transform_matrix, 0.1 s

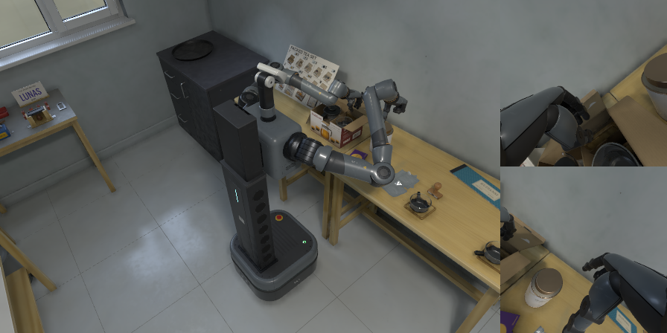R 565 -251 1030, 0 1 -100, 100 0 0, 71, tips 17 -13 122, 29 106 123, 6 44 75, -13 40 67. L 611 3 921, 14 5 -99, -99 0 -14, 19, tips 17 -30 124, 25 -65 125, 6 -66 125, -13 -40 66. Base. Camera -653 -1007 2055, 36 63 -69, 80 -58 -11
right matrix: 0.001 1.000 0.000 0.565 1.000 -0.001 0.006 -0.251 0.006 0.000 -1.000 1.030; gripper: 0.071; thumb: 0.017 -0.013 0.122; index: 0.029 0.106 0.123; middle: 0.006 0.044 0.075; ring: -0.013 0.040 0.067
left matrix: 0.005 -0.990 0.142 0.611 -0.999 0.002 0.047 0.003 -0.046 -0.142 -0.989 0.921; gripper: 0.019; thumb: 0.017 -0.030 0.124; index: 0.025 -0.065 0.125; middle: 0.006 -0.066 0.125; ring: -0.013 -0.040 0.066
base: 0.000 0.000 0.000

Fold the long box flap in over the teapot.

right matrix: 0.001 1.000 0.001 0.565 1.000 -0.001 0.006 -0.251 0.006 0.001 -1.000 1.030; middle: 0.006 0.043 0.075; ring: -0.013 0.040 0.066
left matrix: 0.004 -0.990 0.143 0.611 -0.999 0.003 0.047 0.002 -0.047 -0.143 -0.989 0.939; gripper: 0.018; thumb: 0.017 -0.031 0.124; index: 0.025 -0.064 0.125; middle: 0.006 -0.065 0.125; ring: -0.013 -0.040 0.067
